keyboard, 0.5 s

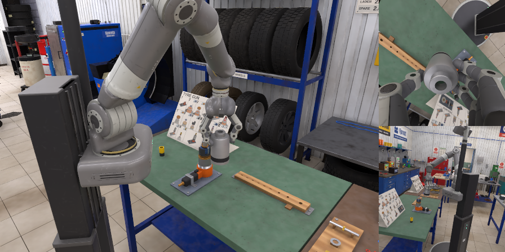R 109 477 960, 0 100 0, -99 0 12, 68, tips 0 -49 175, 30 32 178, 0 43 178, -30 31 178. Base. Camera 752, -1 40 91, 100 2 0

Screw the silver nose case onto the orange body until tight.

> a34 r47 w93 q12 x15
